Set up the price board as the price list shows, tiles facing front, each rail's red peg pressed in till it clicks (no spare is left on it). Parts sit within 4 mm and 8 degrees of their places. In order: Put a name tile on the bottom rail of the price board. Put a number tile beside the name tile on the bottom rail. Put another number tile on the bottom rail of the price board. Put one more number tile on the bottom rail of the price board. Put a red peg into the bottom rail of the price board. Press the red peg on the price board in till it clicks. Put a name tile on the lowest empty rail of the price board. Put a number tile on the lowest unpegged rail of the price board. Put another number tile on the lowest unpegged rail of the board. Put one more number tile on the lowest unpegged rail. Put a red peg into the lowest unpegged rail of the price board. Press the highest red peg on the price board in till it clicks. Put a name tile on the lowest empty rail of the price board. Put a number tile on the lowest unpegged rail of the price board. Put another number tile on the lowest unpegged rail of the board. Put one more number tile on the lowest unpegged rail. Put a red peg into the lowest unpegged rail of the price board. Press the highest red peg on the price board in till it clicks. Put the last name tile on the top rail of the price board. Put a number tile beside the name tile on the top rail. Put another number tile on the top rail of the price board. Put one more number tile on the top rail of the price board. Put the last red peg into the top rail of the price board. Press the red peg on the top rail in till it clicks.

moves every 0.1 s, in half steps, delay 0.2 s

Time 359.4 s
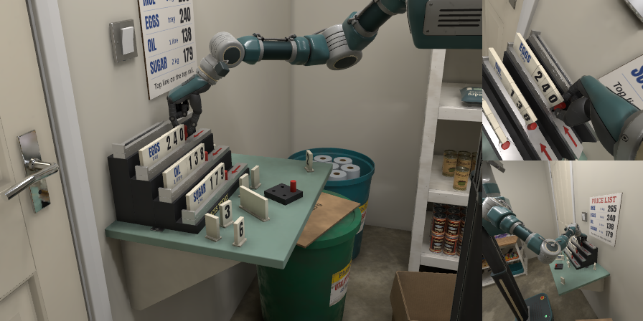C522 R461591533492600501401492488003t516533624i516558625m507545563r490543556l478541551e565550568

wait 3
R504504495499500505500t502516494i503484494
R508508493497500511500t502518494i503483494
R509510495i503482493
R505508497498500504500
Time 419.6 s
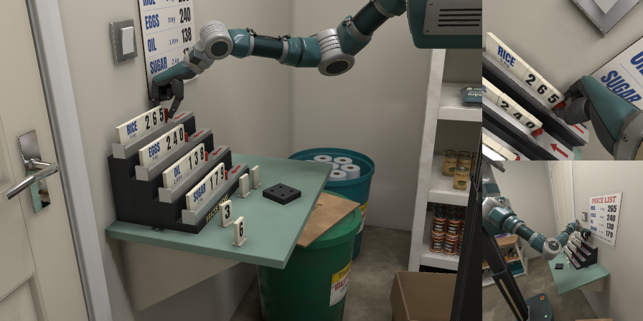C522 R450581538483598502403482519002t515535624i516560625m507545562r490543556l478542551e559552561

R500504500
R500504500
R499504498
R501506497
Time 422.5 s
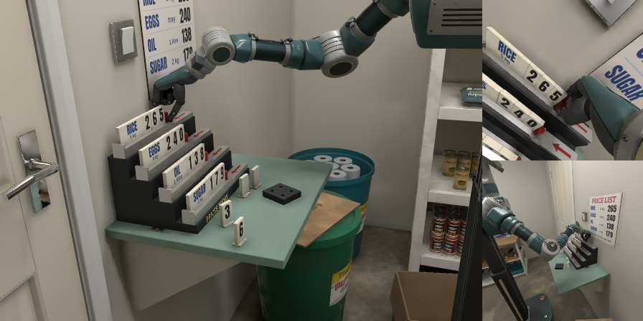C522 R450584538481598502404481518000t515538623i515561625m507545563r490543556l478542551e560553562

Rt500498500i500501500
R502504496t500498500i500502500
R501504497t500492501i499504500m500500502r500500503l501498502
R499502498t501490501i500504499m500497504r500499503l501498503
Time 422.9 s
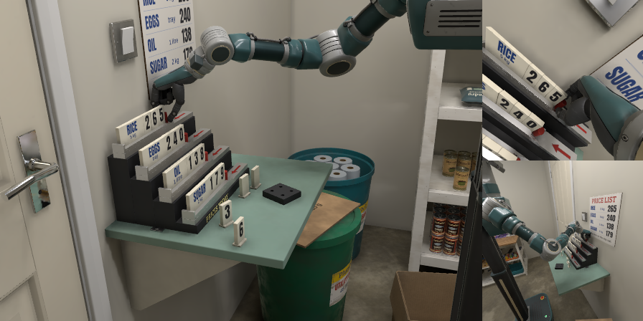C522 R449584538481598502404481518003t515536623i515564626m507545563r490543556l478542551e560553562

R499494498t501488502i500501500m500499507r500498507l501498506
R501484497t500488502m500500504r500499504l500500504
R501470497498502501500t500493501i500499500m500500503r500499503l500499503
R501462497496506500500t500501500m500500502r500500502l500500502
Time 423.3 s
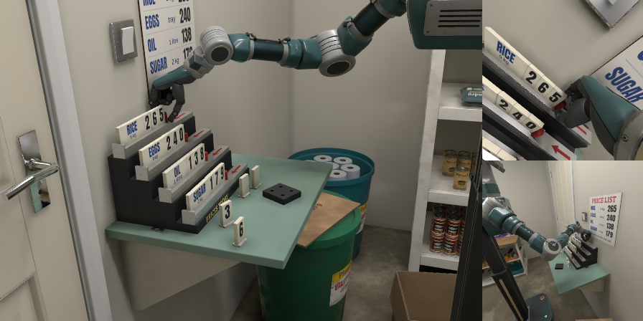C522 R449583538482598502403481518013t515527624i515567626m507543568r490541561l479540555e559552562

R502470499491516496500t500504500
R502480499488522496500m499500502r500500502l500500502
R501490497492516498500m499500502r500500502
R499496498497506499500m500500502
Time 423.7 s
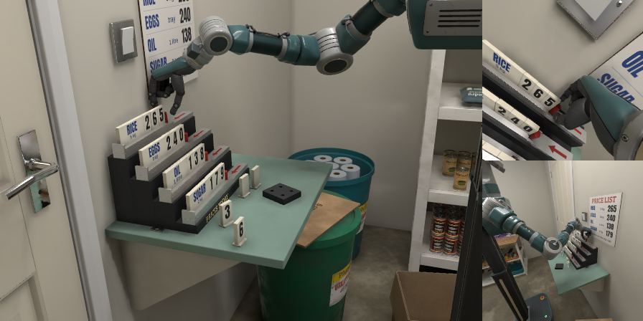C522 R449577538483599499405484526014t515526624i515566625m507543571r490541564l479539558e557552561

Rm500500502r500500502
Rl501500501
R502498499500502500500t500503500i500498500m500501502
R502498499495508499500t500506500i500496500m500501501
R503500498492516498500
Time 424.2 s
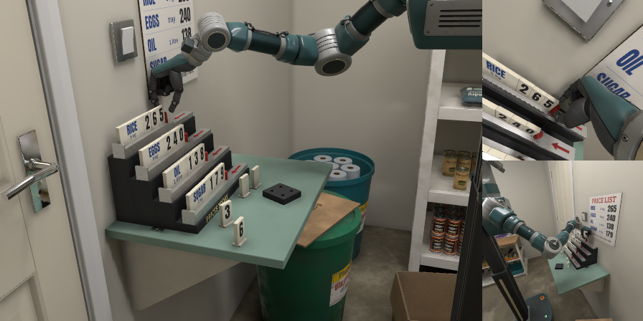C522 R449577538483599497406485531012t515527625i516565625m506543573r490541566l479539559e557552560

R505500497489518497500t500505500i500496500
R504500495489516497500t500505500i500496500
R504500495495510499500t499505500i500496500
Rt500505500i501495500
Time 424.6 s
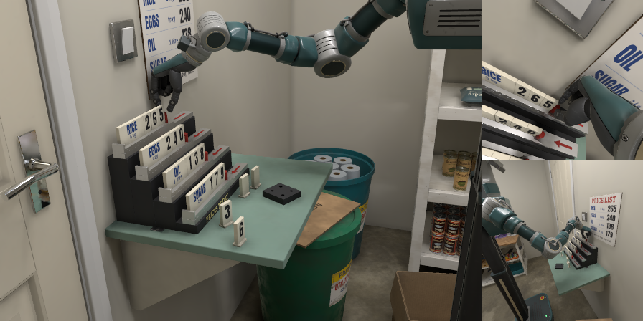C522 R450577539484598493410488542004t515533625i516561625m506544574r490541566l479539560e556553558

R503500498500502500500t500505500i501495500
Rt500505500i500495500
Rt500505500i500495500
Rt500504499i500497499
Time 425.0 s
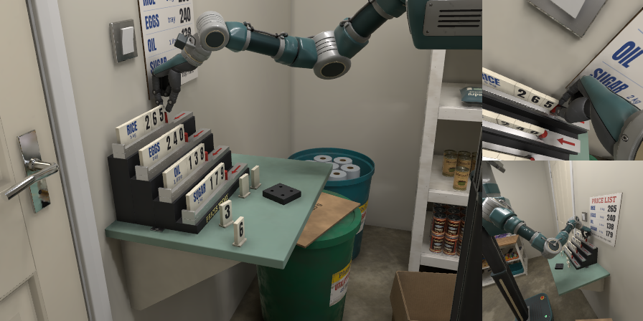C522 R450577538484598492411489545000t515539625i516555626m506544574r490541566l479539560e556553558

Rt500508497i501492497m500500498r500500498l500500498
Rt501512496i502488496m500500497r500500497l500500497
Rt500506499i500497499m500500497
Rt500503499i500501500m500500497r499500497l500501498
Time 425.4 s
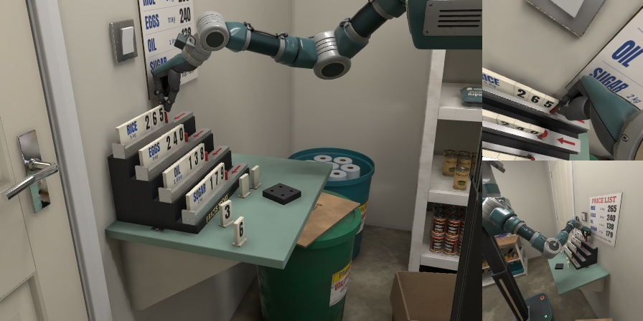C522 R450577538484598492411490545000t515540625i517551625m506544573r490541565l479539559e556553558

Rt500503499m500499500r499500500l500500501
Rt500503499i500501500m500500502r500500501
Rm500500503r500500502l500499502
Rr500500502
Rl500500501
Rm500500501
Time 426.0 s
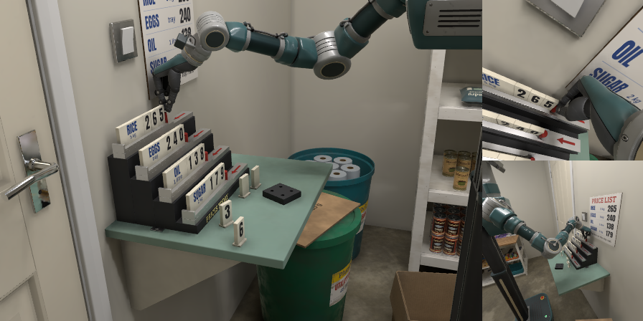C522 R450577538484598492411490545000t514539625i517551625m506544573r490540565l478539559e556553558

Rt500503499
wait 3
R501502497
R500504496503498501500
R501510495
R503512498
R506514499
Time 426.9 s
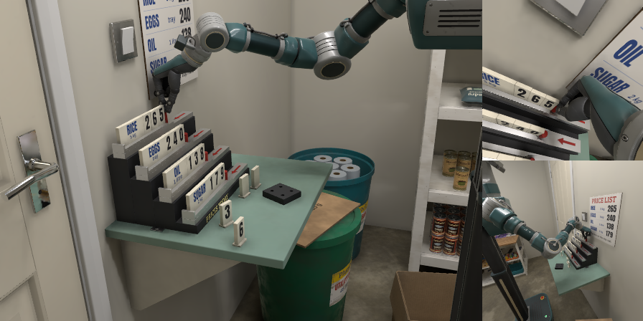C522 R450578538484598493411489544000t514539625i517550625m506544574r490540565l478539559e556554558

R508518498499500498500i500502500
R510524497
R508528498
R506524499
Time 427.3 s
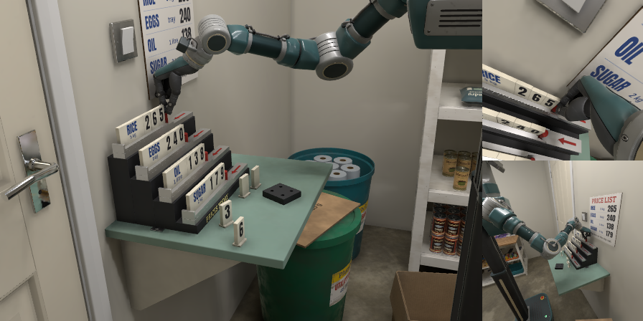C522 R450579538483598492411488544000t514539625i517550625m506544574r490540565l478539559e557554558

hold
hold
hold
hold
hold
Rt500503499
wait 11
Rt500503499
hold
hold
hold
hold
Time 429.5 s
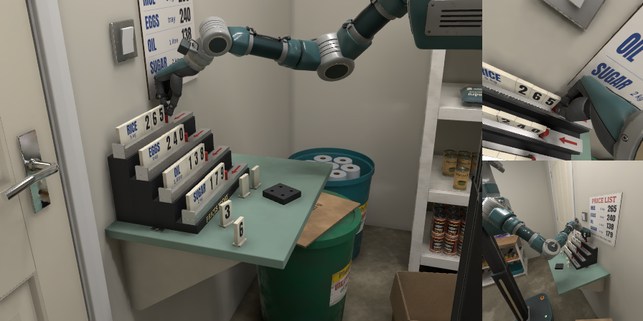C522 R450579538483598492411488544000t514538625i517550625m506544574r490540566l478539559e558555558

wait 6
R506490499501500497500
R512462497503498501500t500497500i499508502
R547452500508488505500t500487500i498518502e533488539
R592466500510480505500t500480499i498526501e576492559
R622486505513476506500i499521499
R629494504514474508500
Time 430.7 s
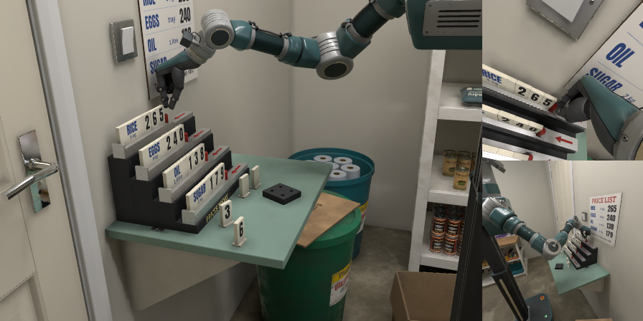C522 R456573539482598495409485539004t514532625i516559627m506544574r490540566l478539559e565553565

R628500502514472508500
R620500502513472506500t501499500
R600500502510476505500i499500500
R573500500508484505500
